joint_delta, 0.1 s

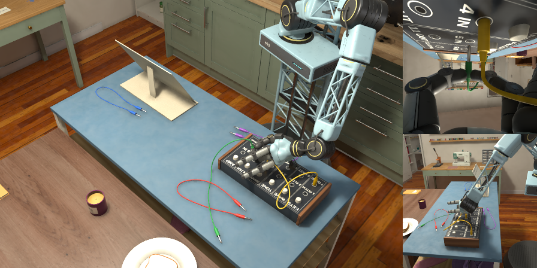R joints -73 58 -23 98 -35 66 54, 556 350 122, 39 -78 -49, 90 44 1, 5, tips 0 -18 158, 30 124 158, 0 11 161, -30 125 156. Torso joints 591. Base. Camera 1332 1197 1325, -38 -60 -70, -84 54 0

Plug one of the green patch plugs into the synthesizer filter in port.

R492517494492494513511495t500509495i500499500m500489494r500501499 B500500500
